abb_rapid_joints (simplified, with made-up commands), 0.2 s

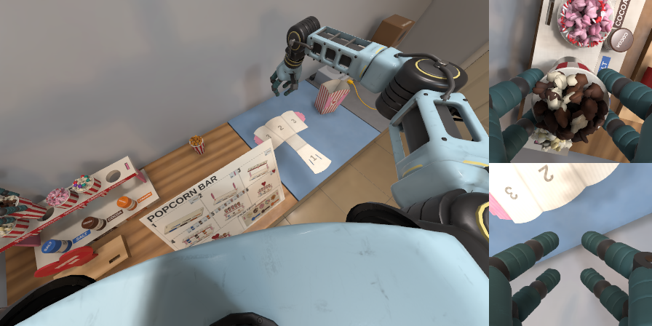R joints 87 39 -91 63 -98 72 122, 648 -289 240, 26 -1 -97, 11 99 2, 17, tips 19 -17 131, 19 17 131, -19 17 131, -19 -17 131. L joints 93 99 -100 82 100 -79 21, 364 594 227, 10 -14 -99, -78 -63 1, 41, tips 19 29 130, 19 -29 131, -19 -30 131, -19 30 131. Torso joints 801. Base. Head -13 62. Camera 117 -12 682, 46 -11 -88, -22 -97 0
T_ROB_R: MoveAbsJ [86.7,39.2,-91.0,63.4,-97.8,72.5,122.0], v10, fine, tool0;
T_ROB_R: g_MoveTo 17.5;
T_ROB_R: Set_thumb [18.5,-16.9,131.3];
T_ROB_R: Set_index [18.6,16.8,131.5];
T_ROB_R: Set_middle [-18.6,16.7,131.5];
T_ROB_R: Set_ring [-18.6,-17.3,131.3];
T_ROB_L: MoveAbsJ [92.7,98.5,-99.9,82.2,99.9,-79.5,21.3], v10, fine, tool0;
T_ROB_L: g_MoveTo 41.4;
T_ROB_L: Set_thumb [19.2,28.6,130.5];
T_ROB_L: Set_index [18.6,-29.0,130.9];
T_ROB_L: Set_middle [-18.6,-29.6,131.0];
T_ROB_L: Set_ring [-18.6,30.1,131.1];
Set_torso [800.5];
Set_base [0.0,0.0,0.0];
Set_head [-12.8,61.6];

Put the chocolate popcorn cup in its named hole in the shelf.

T_ROB_R: g_MoveTo 17.8;
T_ROB_R: Set_thumb [18.5,-17.2,131.5];
T_ROB_R: Set_index [18.6,16.9,131.4];
T_ROB_R: Set_middle [-18.6,16.8,131.4];
T_ROB_R: Set_ring [-18.6,-17.3,131.2];
T_ROB_L: MoveAbsJ [92.0,98.4,-100.6,82.0,99.9,-78.0,21.0], v40, fine, tool0;
T_ROB_L: g_MoveTo 26.6;
T_ROB_L: Set_thumb [19.0,21.4,129.1];
T_ROB_L: Set_index [18.6,-16.3,128.1];
T_ROB_L: Set_middle [-18.6,-16.7,128.2];
T_ROB_L: Set_ring [-18.6,16.7,128.3];
Set_base [0.0,-0.1,0.0];
